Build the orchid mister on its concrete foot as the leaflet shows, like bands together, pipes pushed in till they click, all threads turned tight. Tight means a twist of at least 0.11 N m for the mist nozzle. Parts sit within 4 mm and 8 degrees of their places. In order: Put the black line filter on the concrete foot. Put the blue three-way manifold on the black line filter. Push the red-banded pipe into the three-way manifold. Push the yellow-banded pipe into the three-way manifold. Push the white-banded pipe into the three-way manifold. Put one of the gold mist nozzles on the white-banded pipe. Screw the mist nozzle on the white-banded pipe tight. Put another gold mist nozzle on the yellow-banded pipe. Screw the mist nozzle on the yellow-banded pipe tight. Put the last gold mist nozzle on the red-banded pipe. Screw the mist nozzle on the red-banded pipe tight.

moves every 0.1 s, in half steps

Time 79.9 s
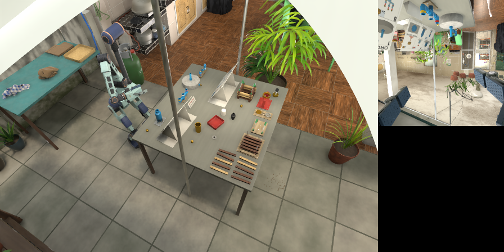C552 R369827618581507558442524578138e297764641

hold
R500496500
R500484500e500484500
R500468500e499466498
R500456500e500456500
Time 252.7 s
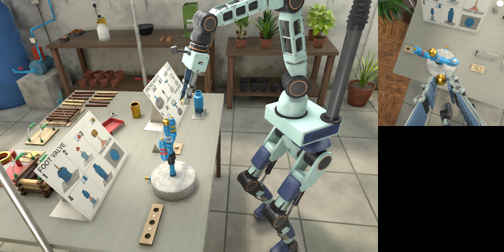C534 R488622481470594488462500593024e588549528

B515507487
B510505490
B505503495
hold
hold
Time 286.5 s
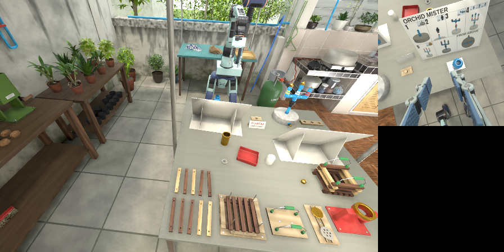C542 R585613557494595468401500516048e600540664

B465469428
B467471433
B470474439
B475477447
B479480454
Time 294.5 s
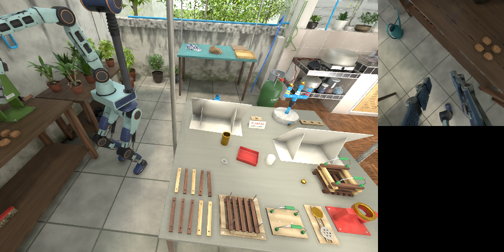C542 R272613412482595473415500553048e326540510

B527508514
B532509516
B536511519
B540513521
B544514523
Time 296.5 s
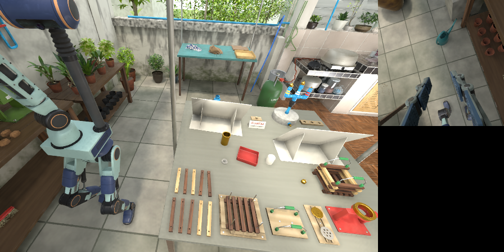C542 R327613262496595468401499510048e332540376

B563521534
B560519531
B557518530
B554517528
B550516526
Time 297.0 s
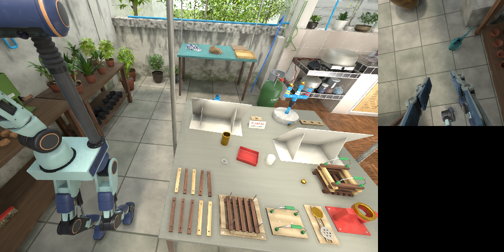C542 R352613229500595468400499498048e343540342

B547515525
B543514523
B537512520
B533510517
B529509515
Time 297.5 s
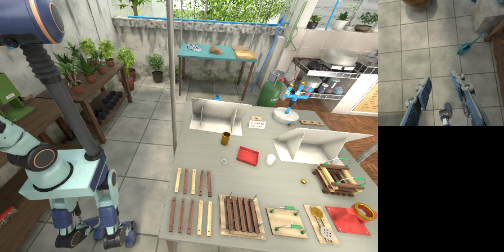C542 R370613209502595468400499490048e354540319

B523507512
B518505510
B512504506
B506502503
hold
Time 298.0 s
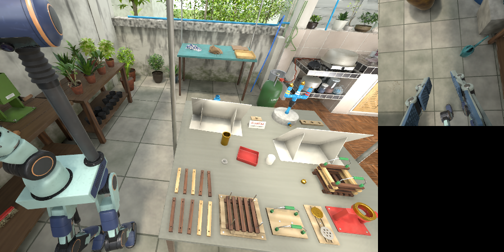C542 R377613202503595468401499488048e358540311

hold
hold
hold
hold
B506498506
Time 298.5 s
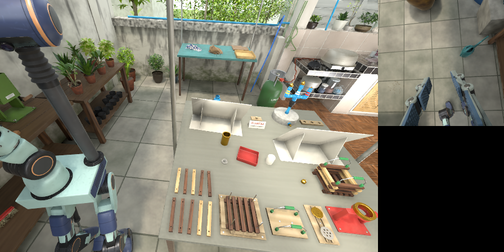C542 R377613202504595468401500488048e358540311

B517495518
B530492532
B542489544
B551486554
B557485560
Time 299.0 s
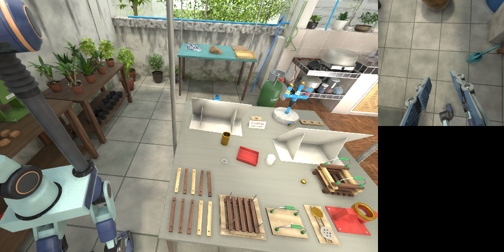C542 R396613185509595468404500472048e360540293

B559485562
B559486563
B555487559
B549487552
B540489543
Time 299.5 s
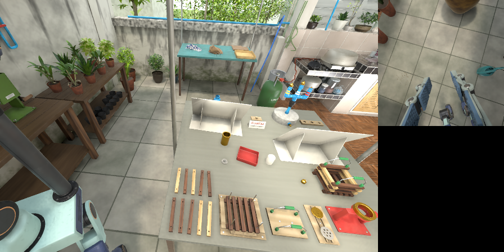C542 R427613166515595471412499452048e369540262

B528492530
B515496517
B505499507
B504499505
B511497511
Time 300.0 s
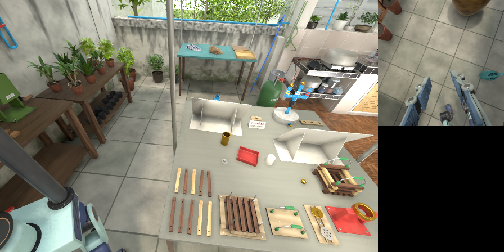C542 R435612164517594472415499447048e373540254

B519494520
B526493527
B532492533
B538490540
B544489546
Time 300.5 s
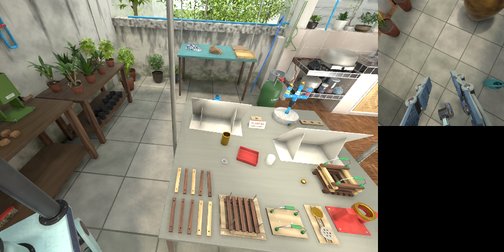C542 R452613158520595474421499439048e380540241

B548488550
B553487555
B557487560
B561486565
B563486567
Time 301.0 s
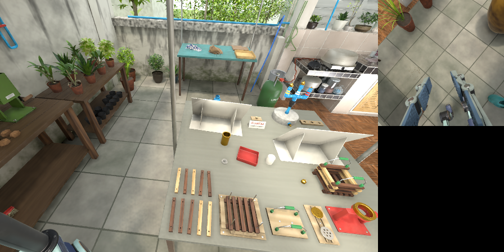C542 R493613152525595480438499421048e400540218

B566485569
B568485570
B568485572
B570485573
B569485572
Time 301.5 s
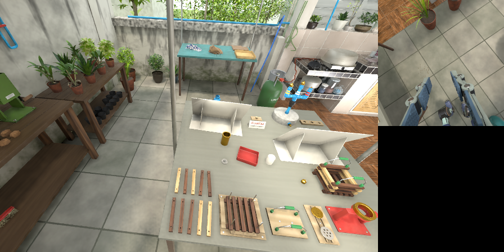C542 R534613156529595486460499408048e431540195

B569485572
B567485571
B565485569
B562486565
B559487562
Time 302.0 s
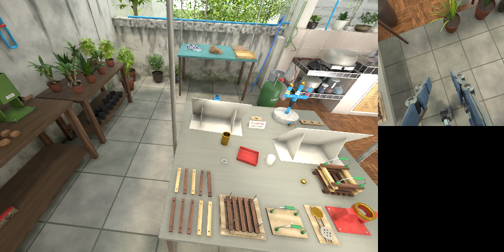C542 R580613174532595496488499401048e466540183

B554487557
B550488553
B545489547
B540490542
B533491536
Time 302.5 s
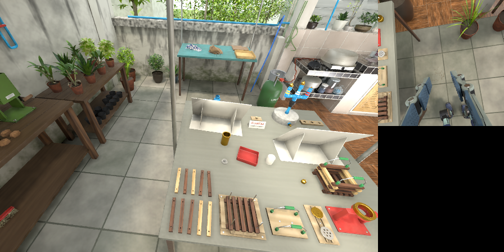C542 R605613192532595501506499400048e494540180

B528493530
B521494523
B515496516
B509497509
hold
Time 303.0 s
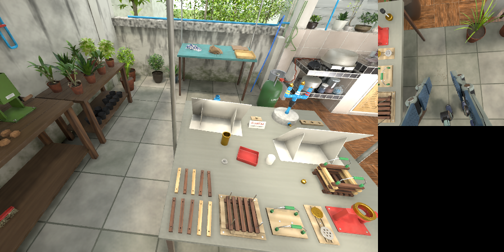C542 R613613200532595504513499401048e505540180

hold
hold
hold
hold
B501500501
B506498506
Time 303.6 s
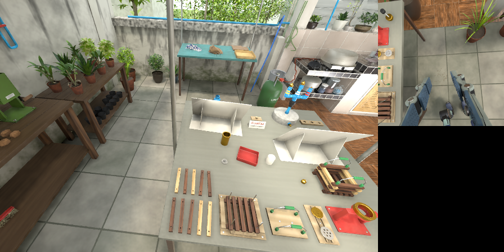C542 R613613200532595504513500401048e505540180

B515495514
B525492523
B534490531
B541489538
B547487544
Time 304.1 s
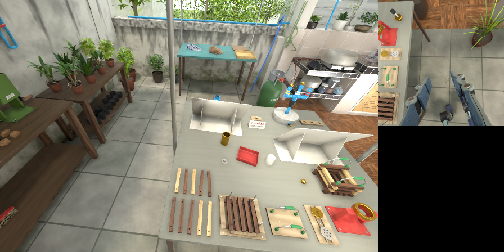C542 R624613209532595506521500402048e520540181

B553485550
B558484555
B562484558
B565483561
B565483561
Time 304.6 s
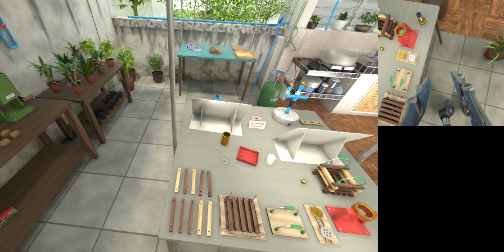C542 R647613236530595513541499409048e552540187

B566483562
B564484559
B562484558
B558484554
B552485550
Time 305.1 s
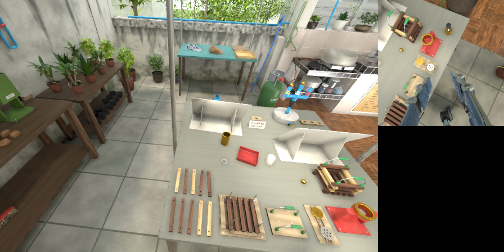C542 R666613272526595519560499420048e585540202

B547487545
B540489537
B533491530
B523493522
B515495515
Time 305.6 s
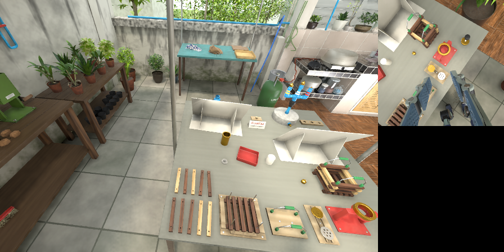C542 R675613298523595523572499431048e602540215

hold
hold
hold
hold
hold
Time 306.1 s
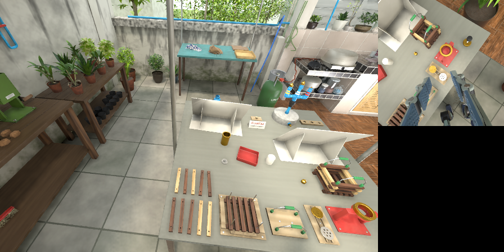C542 R674613299523595523573499431048e603540216

hold
hold
R500522522500498500500
R501544547502496500500
R502562565502492500500
